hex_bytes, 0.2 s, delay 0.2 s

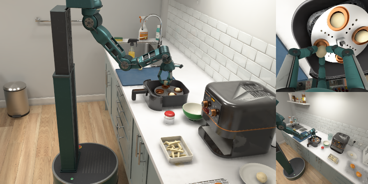R 229 775 1753, 0 100 0, -54 0 -84, 26, tips 0 -22 151, 18 10 151, -18 11 152. Base. Camera 878, 2 44 90, 100 -5 0

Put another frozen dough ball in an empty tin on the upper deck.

7FE7F5863800800800ECA8007E8802800800800800800800800800800
